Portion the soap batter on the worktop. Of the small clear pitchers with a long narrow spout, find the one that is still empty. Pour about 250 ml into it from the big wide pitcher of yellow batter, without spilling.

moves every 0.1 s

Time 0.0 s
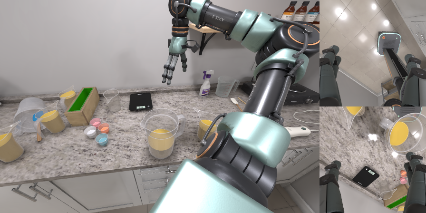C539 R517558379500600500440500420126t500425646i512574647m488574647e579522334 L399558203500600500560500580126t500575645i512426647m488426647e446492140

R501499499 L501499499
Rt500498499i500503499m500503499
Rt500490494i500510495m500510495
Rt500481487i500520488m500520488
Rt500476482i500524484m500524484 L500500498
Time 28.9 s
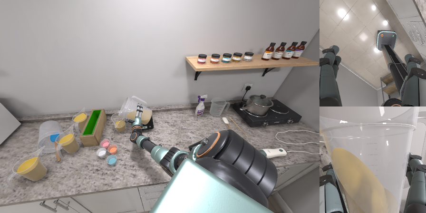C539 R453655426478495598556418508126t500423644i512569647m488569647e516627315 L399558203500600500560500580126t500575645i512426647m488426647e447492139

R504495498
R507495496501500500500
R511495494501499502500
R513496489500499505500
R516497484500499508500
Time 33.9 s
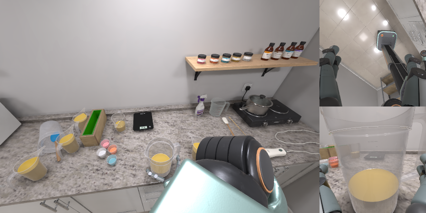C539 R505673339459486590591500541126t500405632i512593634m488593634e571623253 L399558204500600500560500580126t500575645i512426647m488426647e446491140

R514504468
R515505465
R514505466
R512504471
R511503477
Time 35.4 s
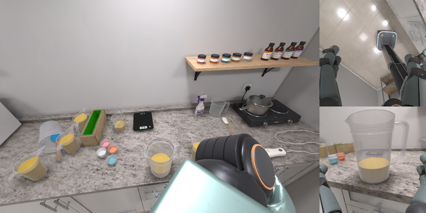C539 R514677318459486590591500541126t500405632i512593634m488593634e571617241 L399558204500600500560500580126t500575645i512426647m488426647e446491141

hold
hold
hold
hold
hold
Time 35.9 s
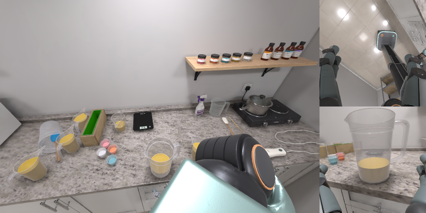C539 R514677318459486590591500541126t500405632i512593634m488593634e571617242 L399558204500600500560500580126t500575645i512426647m488426647e446491141

hold
hold
hold
hold
hold
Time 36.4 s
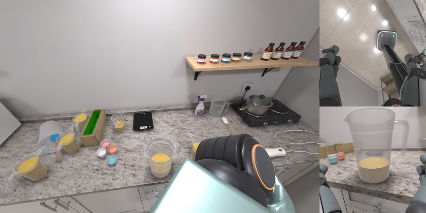C539 R514677318459486590591500541126t500405632i512593634m488593634e571617242 L399558204500600500560500580126t500575645i512426647m488426647e446491141

hold
hold
hold
hold
hold
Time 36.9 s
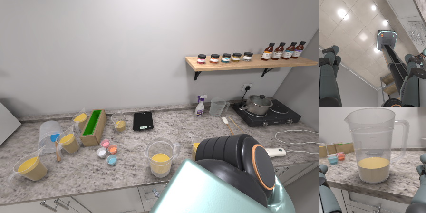C539 R514677318459486590591500541126t500405632i512593634m488593634e571617242 L399558204500600500560500580126t500575645i512426647m488426647e446491141

done
